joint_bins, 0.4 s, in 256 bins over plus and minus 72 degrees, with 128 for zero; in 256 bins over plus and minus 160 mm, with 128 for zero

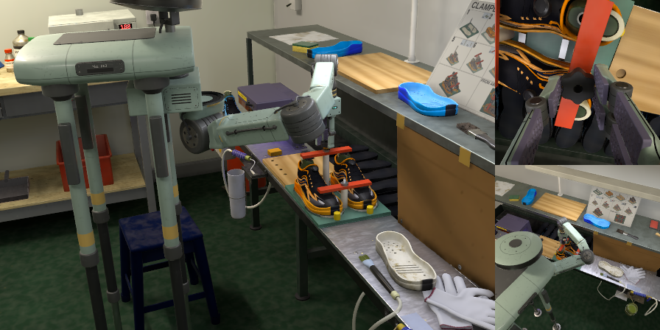R joints 50 103 -73 119 -70 97 -132, 615 87 187, 0 0 -100, -42 91 0, 34. Torso joints 612. Base. Camera 209 -1671 859, 8 92 -38, 99 -10 -5

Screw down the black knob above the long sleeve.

130 137 123 128 133 119 208 51 129 128 128 128
